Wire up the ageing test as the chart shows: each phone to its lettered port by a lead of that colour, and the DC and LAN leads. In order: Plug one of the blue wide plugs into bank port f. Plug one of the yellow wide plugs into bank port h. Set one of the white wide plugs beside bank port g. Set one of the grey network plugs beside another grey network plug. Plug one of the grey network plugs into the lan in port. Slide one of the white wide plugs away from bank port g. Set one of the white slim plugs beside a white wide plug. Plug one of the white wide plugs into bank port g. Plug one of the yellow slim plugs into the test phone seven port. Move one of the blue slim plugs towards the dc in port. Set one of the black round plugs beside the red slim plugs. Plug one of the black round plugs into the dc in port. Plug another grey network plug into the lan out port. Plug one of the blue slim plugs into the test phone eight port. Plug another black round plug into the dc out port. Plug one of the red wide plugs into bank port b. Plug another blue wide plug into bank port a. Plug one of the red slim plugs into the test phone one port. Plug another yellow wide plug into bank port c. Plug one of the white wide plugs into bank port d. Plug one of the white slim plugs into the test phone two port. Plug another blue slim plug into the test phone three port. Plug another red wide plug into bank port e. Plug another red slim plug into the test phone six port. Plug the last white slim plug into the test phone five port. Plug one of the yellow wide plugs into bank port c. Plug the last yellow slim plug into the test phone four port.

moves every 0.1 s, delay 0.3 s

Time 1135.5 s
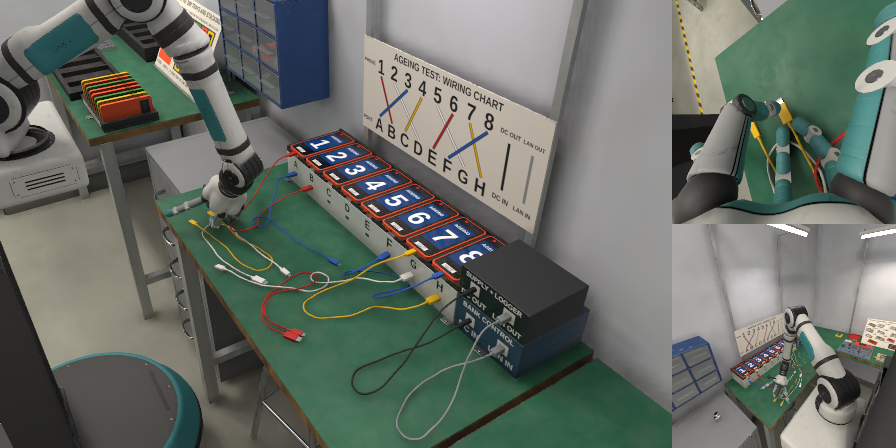C535 R424710569458577549550564442022t500481646i612464629m511514646r487515646l390464632e413567534

R500502499t500504500m498498501r504498501
R500502498t500502499i499500501m499499500r503501500l496499496
R500502499t500506497i496501504m496497498r505498498l498500498
R500502499t500508496i494502505m495496497r506497497l502501502
Ri494502505l504501504
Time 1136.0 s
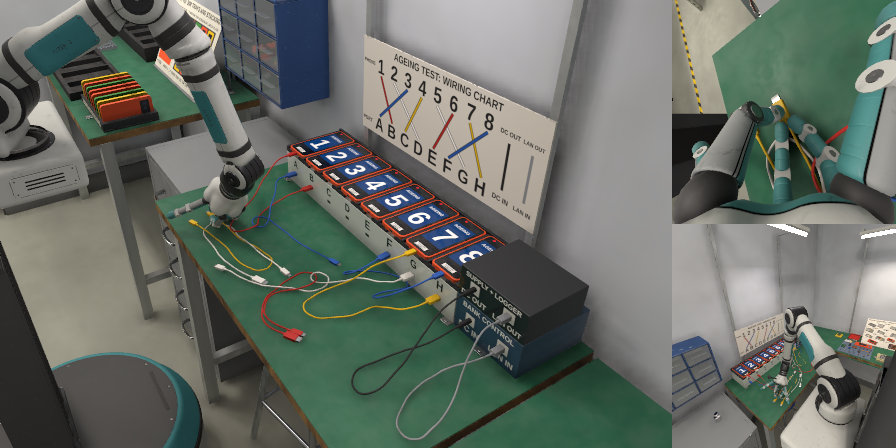C535 R425711568458577549550564442008t500488647i613463629m508508646r490508647l391465633e414568534

Ri494502505l505501504
Rt500500501i494502505m497500499r504501499l505501503
Rt500502499i494502505m496499498r505500498l504501503
Ri494502504m495498498r506499498l503501502
Rt500503498l504502503
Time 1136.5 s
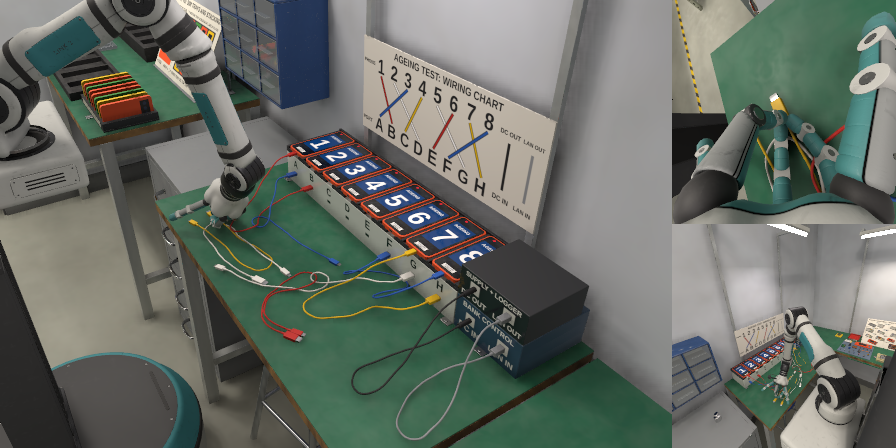C535 R425712568458577549550564442001t500494644i606466635m507506645r491505645l396466637e414569534

Rl502501502
Ri496501502l502501501
Ri495502503l500500499
Ri495502503
Ri495501502
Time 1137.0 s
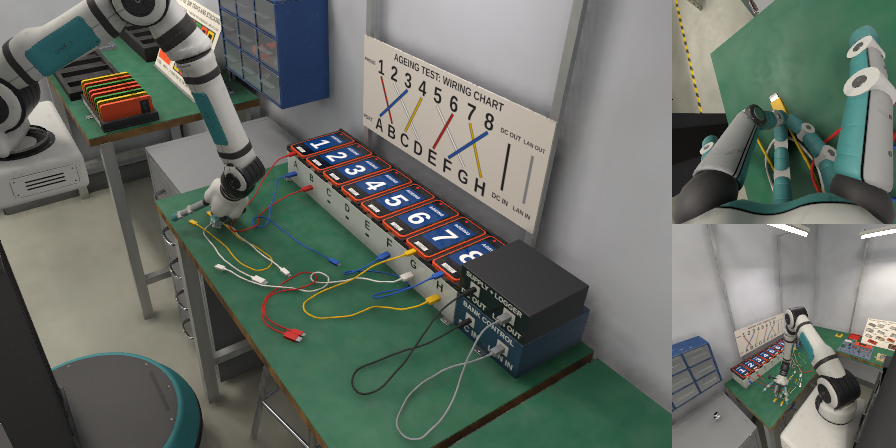C535 R425712568458577549550564442001t500494644i598468641m507505645r491505645l401468641e414569534

hold
Ri497501501
Ri498501501
hold
hold
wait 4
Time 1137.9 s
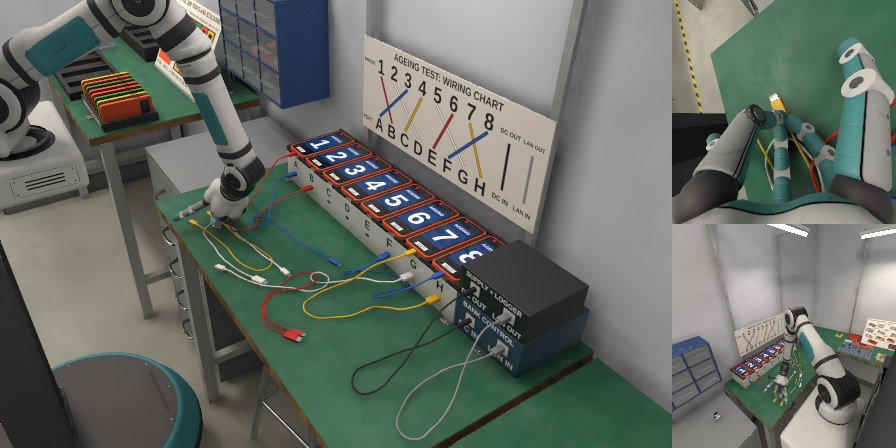C535 R425712568458577549550564442001t500494644i589471645m507505645r491505645l406469644e414569534

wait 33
R499497500
R499494500
R499492500
R499490499
R499488499
R500488499
R500492500
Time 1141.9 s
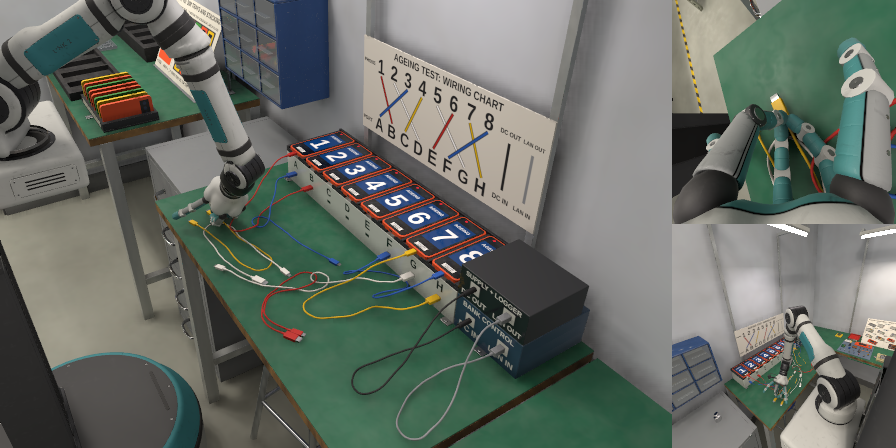C535 R425710568458577549550564442001t500494644i589471645m507506645r491506645l406469644e413568534

hold
hold
hold
hold
hold
